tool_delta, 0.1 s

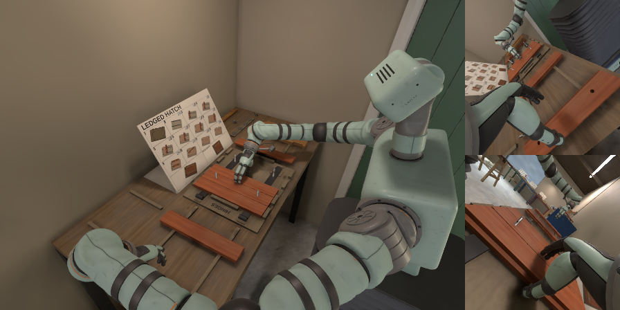R 52 679 751, -14 96 -25, -49 -29 -82, 66, tips 12 1 104, 18 79 105, 3 79 105. L -196 605 310, -6 99 -10, -49 -12 -86, 70, tips 13 2 104, 17 -81 106, 3 -81 105. Base. Camera 713, 1 60 80, 100 -1 0

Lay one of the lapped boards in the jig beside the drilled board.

R500501501500500500499t500500500i500499500m500499500 L500500500500500500499t500500500m500500500
